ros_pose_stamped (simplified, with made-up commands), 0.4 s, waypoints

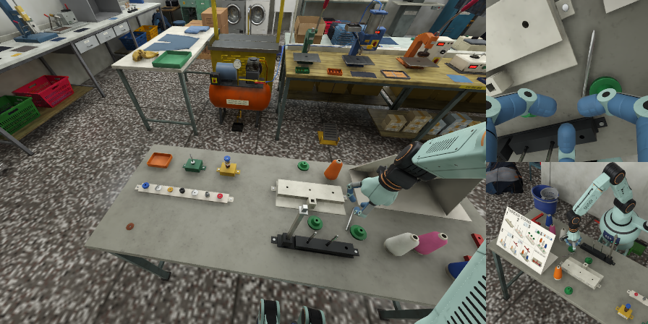R 404 -127 909, 2 12 -99, -78 -62 -9, 24, tips 0 -20 133, 17 10 133, -17 10 132. Base. Camera 52 222 1483, 65 10 -76, 15 -99 0
pose: {position: {x: 0.4038, y: -0.1269, z: 0.9085}, orientation: {x: -0.899, y: 0.434, z: 0.017, w: 0.060}}
gripper: {position: 0.0238}
thumb: {thumb_x: 0.0000, thumb_y: -0.0198, thumb_z: 0.1327}
index: {index_x: 0.0173, index_y: 0.0100, index_z: 0.1328}
middle: {middle_x: -0.0174, middle_y: 0.0097, middle_z: 0.1324}
base: {forward: 0.0000, left: 0.0000, turn_left: 0.000}

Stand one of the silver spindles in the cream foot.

pose: {position: {x: 0.4132, y: -0.1472, z: 0.8635}, orientation: {x: -0.772, y: 0.635, z: -0.004, w: 0.009}}
gripper: {position: 0.0237}
thumb: {thumb_x: 0.0000, thumb_y: -0.0200, thumb_z: 0.1330}
index: {index_x: 0.0172, index_y: 0.0098, index_z: 0.1329}
middle: {middle_x: -0.0176, middle_y: 0.0097, middle_z: 0.1323}
base: {forward: 0.0000, left: -0.0002, turn_left: 0.000}
